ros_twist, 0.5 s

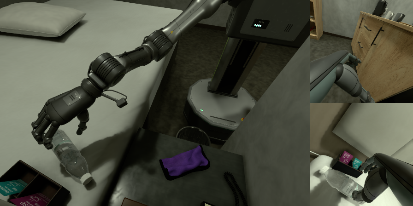R 875 -651 238, 26 -29 -92, 83 -42 37, 72, tips 18 11 148, 25 100 150, 5 101 149, -15 101 144, -33 104 130. L 471 459 93, 81 -7 -59, -1 -100 9, 114, tips 18 13 147, 25 -124 148, 5 -124 149, -15 -125 145, -33 -123 122. Camera 1041 -340 670, -66 -15 -74, -27 96 5

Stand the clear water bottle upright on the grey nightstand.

right_twist: {linear: {x: 0.000, y: -0.001, z: -0.044}, angular: {x: 0.00, y: 0.00, z: 0.00}}
right_gripper: {position: 0.072}
right_thumb: {thumb_x: 0.000, thumb_y: 0.000, thumb_z: 0.000}
right_index: {index_x: 0.000, index_y: 0.000, index_z: 0.000}
right_middle: {middle_x: 0.000, middle_y: 0.000, middle_z: 0.000}
right_ring: {ring_x: 0.000, ring_y: 0.000, ring_z: 0.000}
right_little: {little_x: 0.000, little_y: 0.000, little_z: 0.000}
left_twist: {linear: {x: 0.000, y: 0.002, z: -0.044}, angular: {x: 0.00, y: 0.00, z: 0.00}}
left_gripper: {position: 0.114}
left_thumb: {thumb_x: 0.000, thumb_y: 0.000, thumb_z: 0.000}
left_index: {index_x: 0.000, index_y: 0.000, index_z: 0.000}
left_middle: {middle_x: 0.000, middle_y: 0.000, middle_z: 0.000}
left_ring: {ring_x: 0.000, ring_y: 0.000, ring_z: 0.000}
left_little: {little_x: 0.000, little_y: 0.000, little_z: 0.000}
